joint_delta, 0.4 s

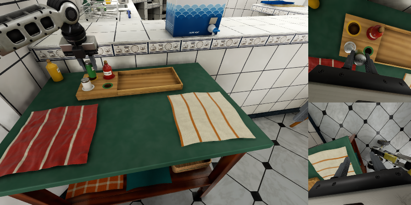R joints 107 64 -90 115 -77 100 -58, 379 -271 922, 0 0 -100, -94 -34 0, 60. L joints 93 58 -82 77 79 -90 43, 547 411 896, 23 11 -97, 42 -91 0, 30. Torso joints 277. Base. Head 15 42. Camera 121 21 1157, 72 19 -67, 26 -97 0

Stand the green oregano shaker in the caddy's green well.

L452436493469475549539494 B500500500 E499500
